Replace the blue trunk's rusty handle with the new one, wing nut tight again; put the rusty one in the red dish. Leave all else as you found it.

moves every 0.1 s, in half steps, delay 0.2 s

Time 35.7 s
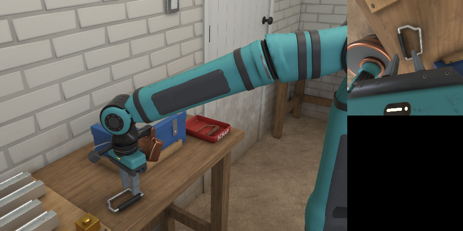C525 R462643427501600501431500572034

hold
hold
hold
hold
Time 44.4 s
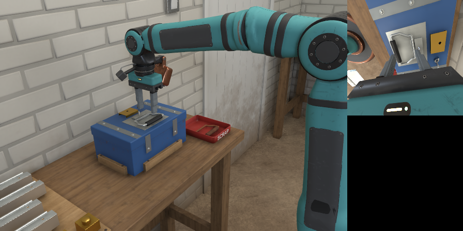C525 R470610495500600500422500563052

R429518555
R449524541
R470526524
R486522511
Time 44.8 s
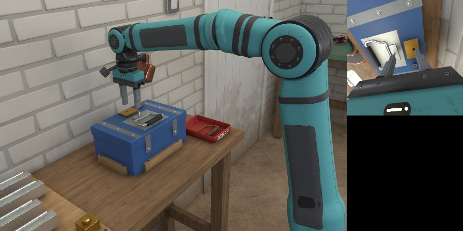C525 R455612507500600500422500563052

R495514504
hold
hold
hold
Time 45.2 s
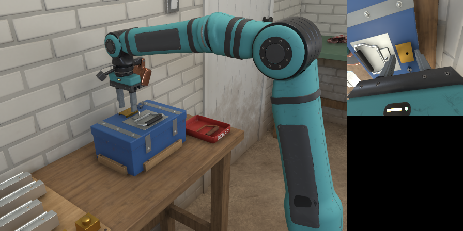C525 R452616509500600500422500563052

R502500499
R502506499
R503514500
R503518500
R503518500
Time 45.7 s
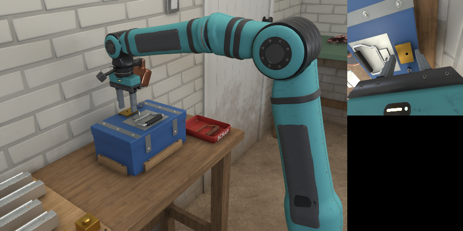C525 R452617509500600500422500563052

R502510499500498500500
hold
R502500499
hold
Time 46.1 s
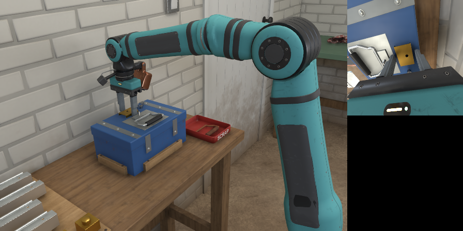C525 R452620509500600500422500562052

R502498499500500500460
R502498499500500500460
R502498499500500500460
R502498499500500500490
R502498499500500500490
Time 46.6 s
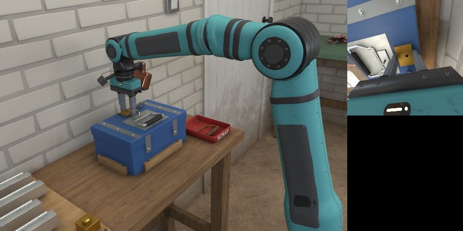C525 R452620509500600500422500562039

R502498499500500500490
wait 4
R502484499
R505472496
R516456488
R528450478
R545458464
R556474455
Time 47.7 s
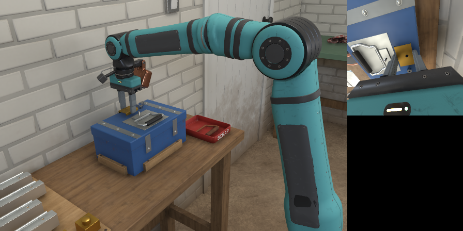C525 R453617509500600500422500562039

R555496457
R545508464
R527516479
R513516490
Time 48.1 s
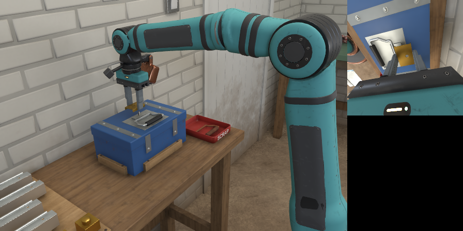C525 R461612503500600500422500562039

R505510496
hold
hold
hold
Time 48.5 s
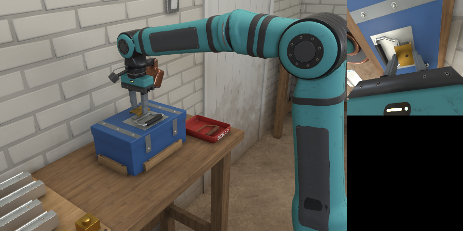C525 R464615500500600500422500562039

hold
R500498497
R500500497
R500504497
R502508499
R502510499
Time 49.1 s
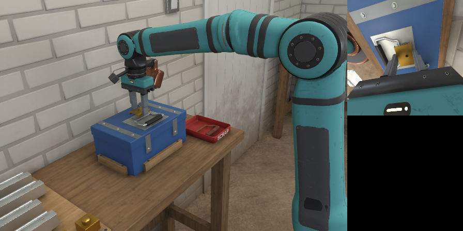C525 R464615500500600500422500562039

R502510499
R502510499
R502512499
R500512500
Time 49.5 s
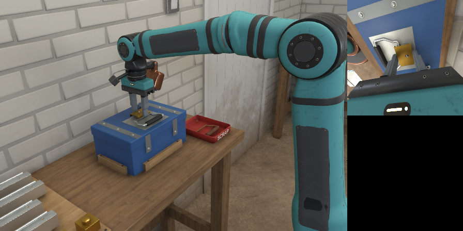C525 R464617500500600500422500562039

R500512500
R502508499
hold
R502498499
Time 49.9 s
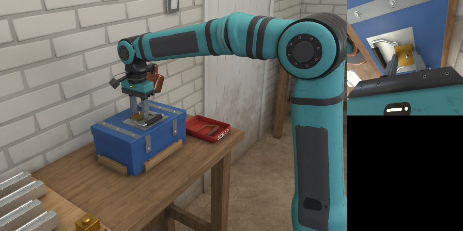C525 R464619500500600500422500562039

hold
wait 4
R502498499500500500510
hold
hold
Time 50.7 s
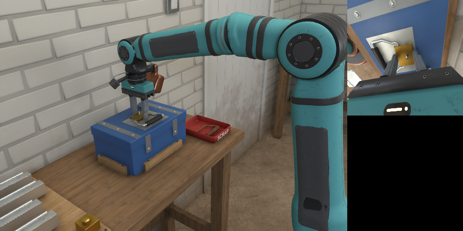C525 R464619500500600500422500562040

hold
R502494499
R503482500500498500500
R501470507500492500500
R499460528500480500500
R496460554500468500500
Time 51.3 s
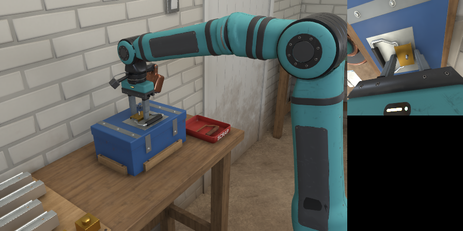C525 R464619500500600500421500562049

R494470576500460500500
R495482587500458500500
R495490584501460502500
R497498571501466502483
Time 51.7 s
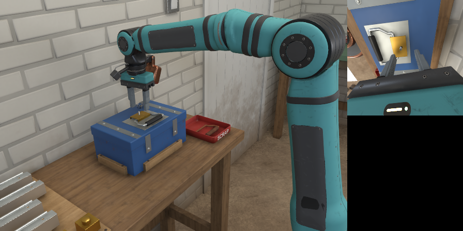C525 R463613507500600500413500550049

R499502548501476502500
R499508528500484500500
hold
R501502504
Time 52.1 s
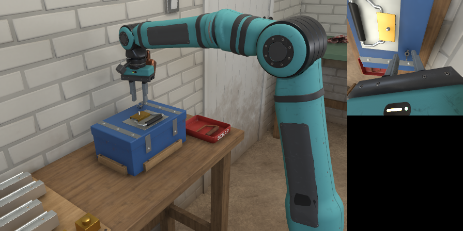C525 R462612520500600500405500531032

hold
hold
hold
hold
R499508498
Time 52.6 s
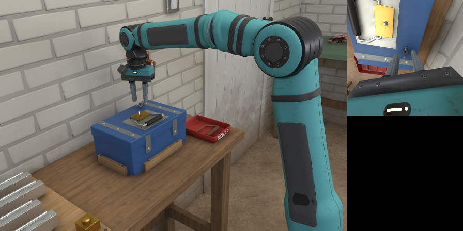C525 R462613521500600500404500527032

R501518496
R501526496
R501526498
R502522499
R500518500
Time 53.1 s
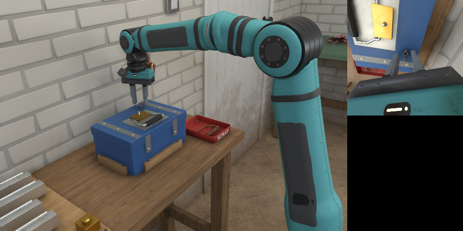C525 R462617521500600500404500527032

hold
hold
R501498498502500499500
R501498498502500499468
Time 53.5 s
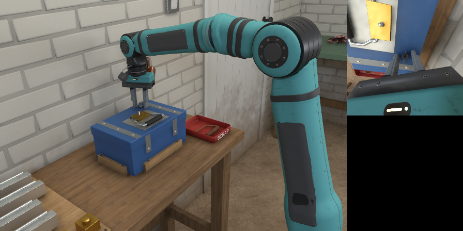C525 R462620521500600500404500527032

hold
hold
hold
hold
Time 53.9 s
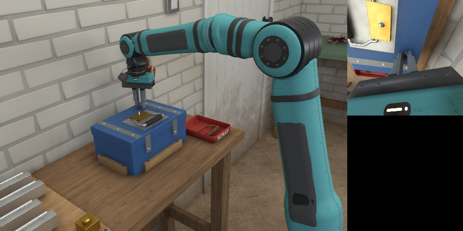C525 R462620521500600500404500527013

hold
R501488496
R501476489
R503466466
R505462443
R504464420500502500500
R504468412
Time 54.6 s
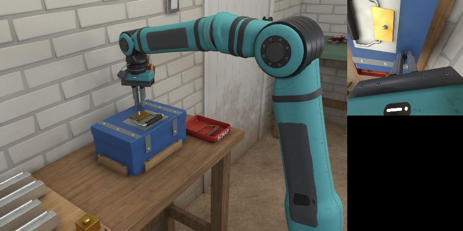C525 R462617519500600500404500527013

R504478420
R504486434
R504498455
R502504472
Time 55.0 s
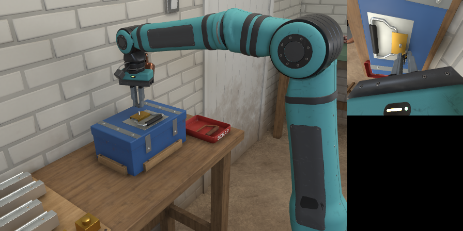C525 R463612505500600501404500528013

R500506487
hold
hold
hold
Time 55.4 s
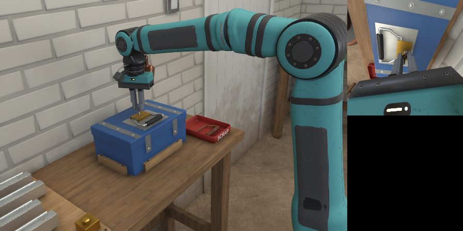C525 R463613501500600500404500528013

hold
R501500498
R501502498
R501506498
R502508499
R502508499
R502510499
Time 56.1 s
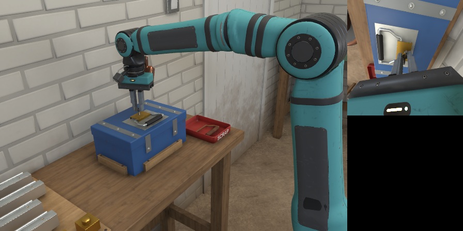C525 R463613500500600500404500528013

R502510499
R502510499
hold
R502498499
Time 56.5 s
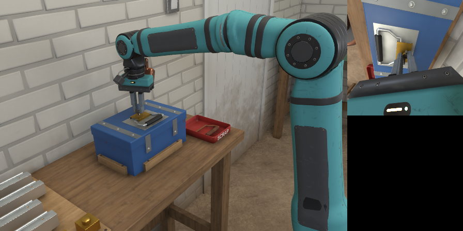C525 R463615501500600500404500528013

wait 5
R501498498500500500529
hold
hold
hold
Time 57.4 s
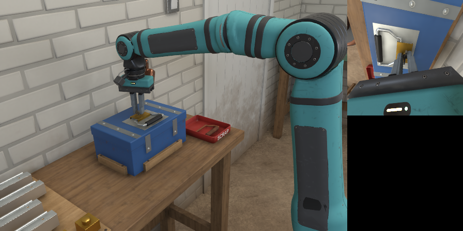C525 R463616501500600500404500528021

hold
R493498492
R484498482
R471498473
R465498475
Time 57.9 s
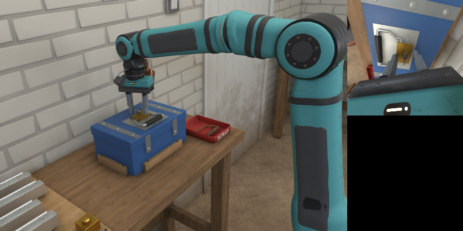C525 R463616500500600500404500528042

R460498485
R460498497
R462496513
R469496524
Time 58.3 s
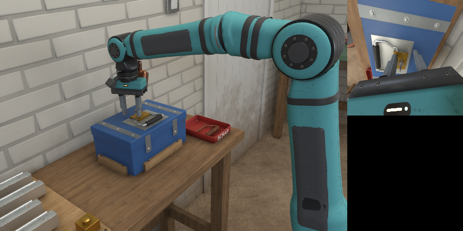C525 R457616496500600500404500528042

R481498535
R495498541
R509498543501500502500
R517496543
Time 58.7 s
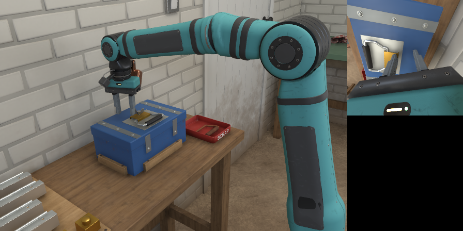C525 R451616500501600500404501528042

R523498537
R533498526
R541498511
R545498497
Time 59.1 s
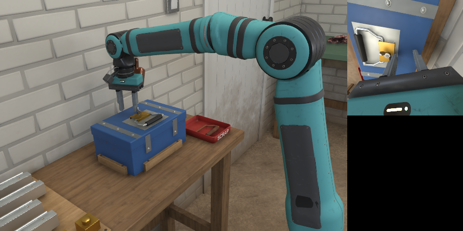C525 R454616507500600500404500528042

R541498484
R534498473
R520498463
R504498457
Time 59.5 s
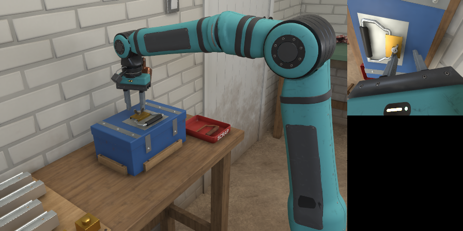C525 R460616507500600500404500528042

R493498454
R485496455
R476496461
R467498474
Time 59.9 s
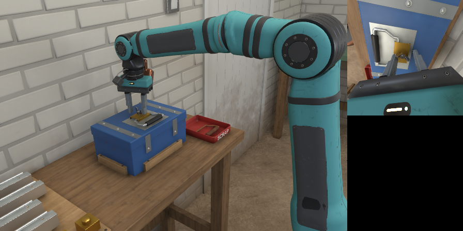C525 R461616501500600500404500528042

R462500490
R457500504
R463498517
R473498529
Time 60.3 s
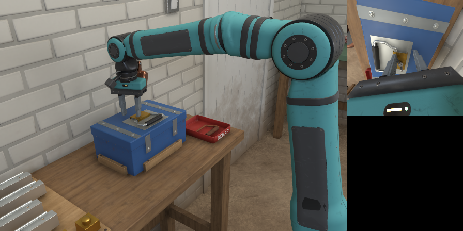C525 R456616497500600500404500528042

R488498537
R502498541
R512496542
R519496542
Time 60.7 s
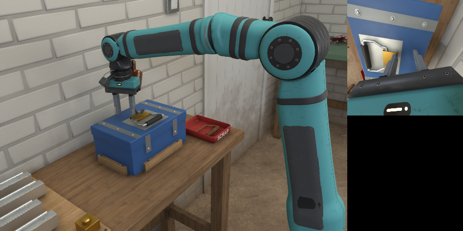C525 R452616501500600500404500528042

R527498534
R537498520
R543498504
R545496491
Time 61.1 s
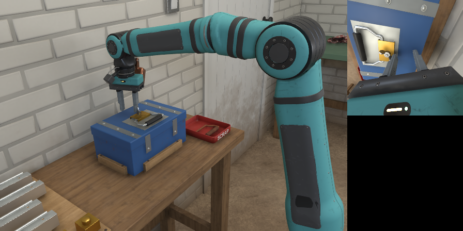C525 R454616508500600500404500528042

R537498479
R528498469
R513498459
R499498454
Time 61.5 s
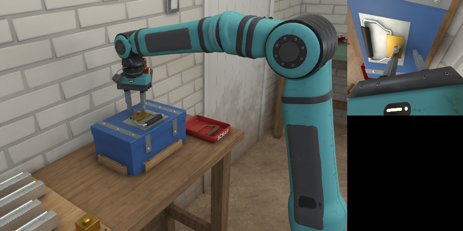C525 R461616507500600500404500528042

R488498453
R481496456
R474498468
R466498483
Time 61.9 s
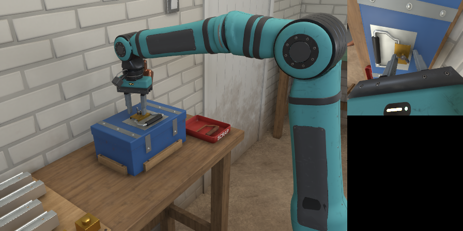C525 R461616500500600500404500528042

R462498499
R460498512
R470498513
R482498509
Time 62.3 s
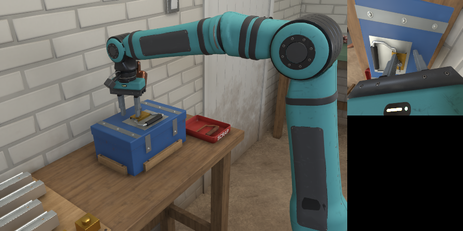C525 R455616497500600500404500528042

hold
hold
hold
hold
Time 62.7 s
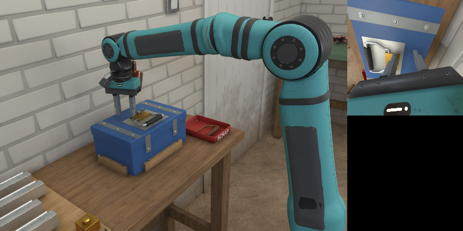C525 R452616499500600500404500528042

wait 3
R502496514
R500498527
R504498541
R509498543
R516498541
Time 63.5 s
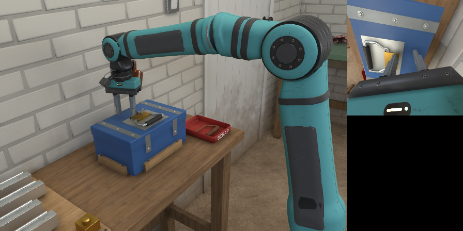C525 R452616500500600500404500528042

R523498537
R534498523
R540498509
R544496493
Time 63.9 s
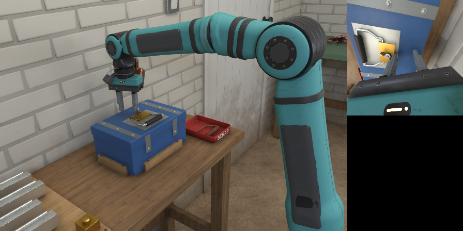C525 R454616507500600500404500528042

R540496482
R531496472
R518498461
R502498458
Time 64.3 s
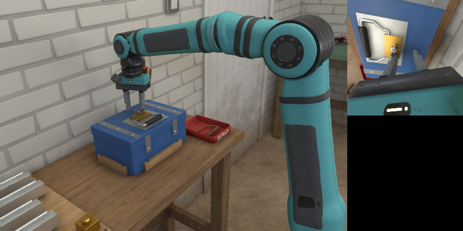C525 R460616508500600500404500528042

R493498454
R485498456
R478498461
R470498475
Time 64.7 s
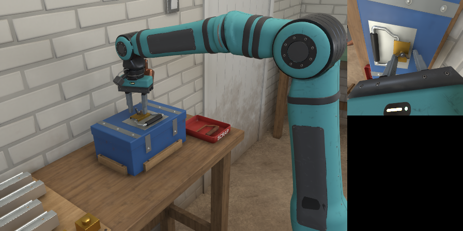C525 R462616502500600500404500528042

R462498490
R458498506
R461498518
R474498526
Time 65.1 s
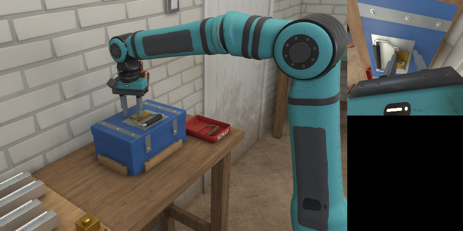C525 R457616497500600500404500528042

R487498535
R502498541
R511498543
R518498541
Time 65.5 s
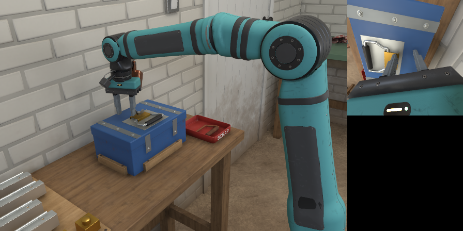C525 R452617500500600500404500528042

R525498536
R535498521
R542498507
R543496491
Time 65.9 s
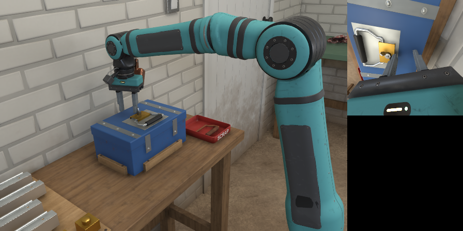C525 R454617507500600500404500528042

R540496482
R529496471
R516498462
R500498456
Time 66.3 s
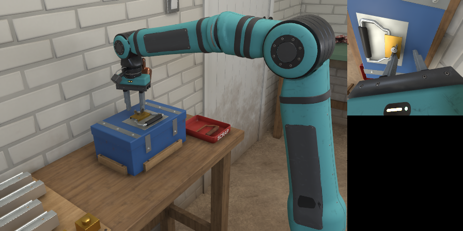C525 R460617507500600500404500528042

R494498458500496500500
R501498475500484500500
R513498494500470500500
R516498506500460500500
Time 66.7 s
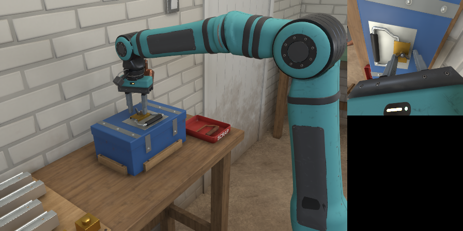C525 R462617501500600500404500528042

R511498506500458500500
R504498501500468500500
hold
hold
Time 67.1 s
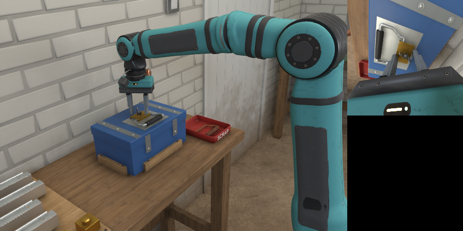C525 R463617501500600500400500509042

R502498498500500500490
R502498498500500500500
hold
hold
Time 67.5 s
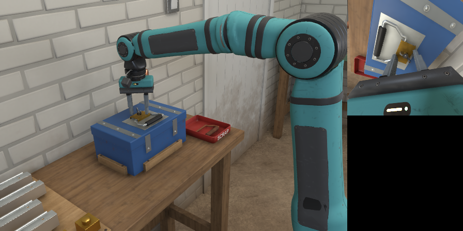C525 R463617501500600500400500501039

hold
R500496498500500500468
hold
hold
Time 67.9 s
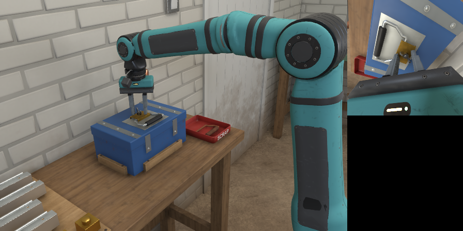C525 R463617501500600500400500501022

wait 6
R500496498
hold
hold
R500496498500538500500
R500496498500576500500
R500496498500610500500
R500496498500624500500
